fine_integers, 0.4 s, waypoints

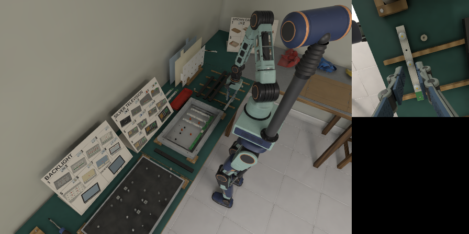R 256 -247 53, 0 0 -100, 100 -1 0, 24. Base. Camera -35 966 1226, 34 -55 -76, -84 -54 0
25594,-24678,5303,22355,22042,-73,2406,0,0,0

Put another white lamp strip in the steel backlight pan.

25724,-24375,1926,22370,22040,-88,2406,-3,16,1
